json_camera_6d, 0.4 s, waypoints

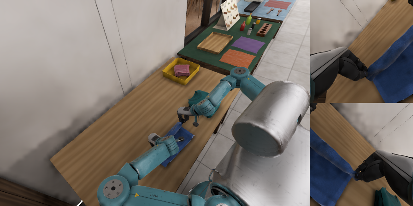R 168 106 969, 3 63 77, -77 -48 42, 0, tips 15 36 125, 22 51 126, 4 52 125. L 5 238 869, 2 64 77, 68 56 -48, 0, tips 14 -33 125, 22 -46 124, 4 -45 125. Base. Camera 1719, -7 -66 -75
{"right": {"position": [0.168, 0.106, 0.969], "rotation": [-0.633, 0.609, -0.479, -0.774, -0.476, 0.417], "gripper": 0.000, "thumb": [0.015, 0.036, 0.125], "index": [0.022, 0.051, 0.126], "middle": [0.004, 0.052, 0.125]}, "left": {"position": [0.005, 0.238, 0.869], "rotation": [0.737, -0.530, 0.419, 0.675, 0.559, -0.481], "gripper": 0.000, "thumb": [0.014, -0.033, 0.125], "index": [0.022, -0.046, 0.124], "middle": [0.004, -0.045, 0.125]}, "base": [0.000, 0.000, 0.000]}

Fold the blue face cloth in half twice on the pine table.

{"right": {"position": [0.197, 0.143, 0.974], "rotation": [-0.633, 0.608, -0.478, -0.774, -0.480, 0.413], "gripper": 0.000, "thumb": [0.016, 0.053, 0.119], "index": [0.020, 0.040, 0.122], "middle": [0.004, 0.047, 0.124]}, "left": {"position": [0.035, 0.275, 0.874], "rotation": [0.738, -0.529, 0.419, 0.675, 0.561, -0.480], "gripper": 0.000, "thumb": [0.017, -0.047, 0.121], "index": [0.020, -0.039, 0.122], "middle": [0.005, -0.042, 0.123]}, "base": [0.000, 0.000, 0.000]}
